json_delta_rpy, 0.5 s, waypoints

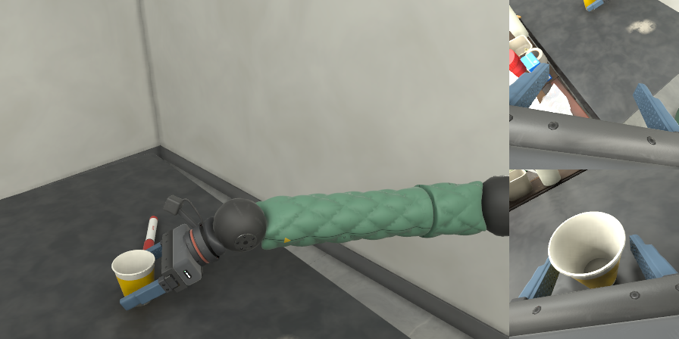R 969 -481 780, 88 21 -42, 23 -97 0, 88. L 912 31 1004, 6 -81 -58, -97 10 -23, 110. Camera 679 179 1326, 10 -89 -45, -100 -8 -5

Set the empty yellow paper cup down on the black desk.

{"right": {"position": {"x": -43.4, "y": -10.4, "z": 23.9}, "grip": 1.00}, "left": {"position": {"x": 0.1, "y": 0.1, "z": -0.1}, "rotation": {"roll": -0.1, "pitch": -0.1, "yaw": 0.0}}}
